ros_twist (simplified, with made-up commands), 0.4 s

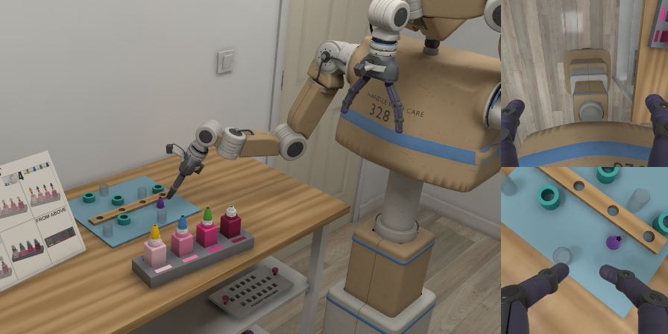R 390 -565 101, 27 -37 -89, -82 -58 0, 32, tips 0 -25 146, 0 24 147. L 283 19 509, 0 0 -100, 0 -100 0, 126, tips 0 75 146, 0 -74 147. Base. Camera 1399 676 973, -66 -61 -44, -70 71 7

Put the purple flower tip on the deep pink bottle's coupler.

right_twist: {linear: {x: -0.026, y: -0.143, z: -0.065}, angular: {x: 0.06, y: 0.05, z: -0.53}}
right_gripper: {position: 0.032}
right_thumb: {thumb_x: 0.000, thumb_y: 0.000, thumb_z: 0.000}
right_index: {index_x: 0.000, index_y: 0.000, index_z: 0.000}
left_twist: {linear: {x: 0.001, y: 0.000, z: 0.000}, angular: {x: 0.00, y: 0.00, z: 0.00}}
left_gripper: {position: 0.126}
left_thumb: {thumb_x: 0.000, thumb_y: 0.000, thumb_z: 0.000}
left_index: {index_x: 0.000, index_y: 0.000, index_z: 0.000}
cmd_vel: {linear: {x: 0.000, y: 0.000}, angular: {z: 0.000}}
